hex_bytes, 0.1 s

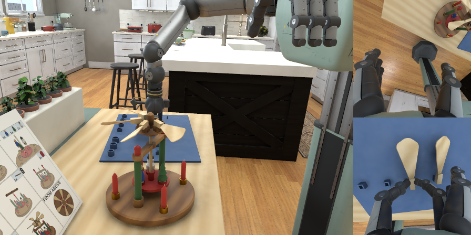R -75 442 1078, 0 100 6, -6 -6 100, 5, tips 0 -12 143, 23 86 142, 0 10 145, -23 85 142. L 153 14 438, 0 100 0, -27 0 96, 126, tips 0 76 145, 23 -74 147, 0 -74 147, -23 -74 147. Base. Camera 493, 1 34 94, 100 -3 0

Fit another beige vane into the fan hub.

7FC805718800800800FFF8008008008007F3803800800800800800800800800800800800800000800800800800800800800800800800800800800800800
